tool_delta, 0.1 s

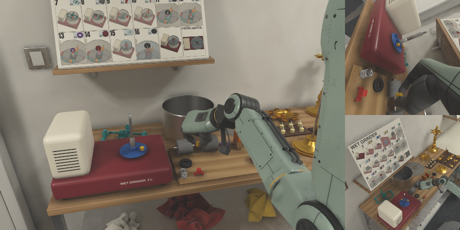R 74 453 741, 11 84 53, -91 -13 40, 1, tips 19 41 148, 22 70 150, 8 53 80, -13 50 71. Base. Camera 562, -1 43 90, 100 3 0

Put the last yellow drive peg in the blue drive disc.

R529535481500501500499t501506498i501495498m500500498r500501499 B500500500
